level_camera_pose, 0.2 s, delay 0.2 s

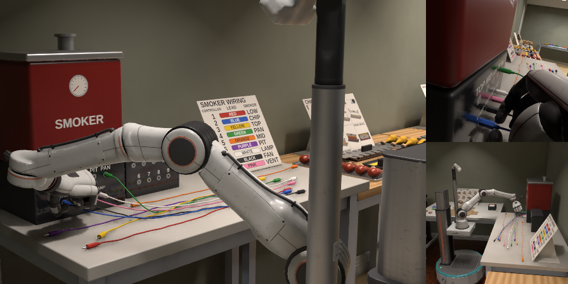R -390 485 1588, -15 84 52, 69 -29 66, 2, tips 24 50 154, 26 84 156, 9 62 98, -14 58 88, -30 56 81. Base. Camera 522, 0 18 98, 100 0 0
R403621647485584552569471566002t500500500i500500500m500500500r500500500l500500500 B500500500

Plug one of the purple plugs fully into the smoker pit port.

R406613641485584552569471567008t500496501i499503501m500500504r500500504l500500503
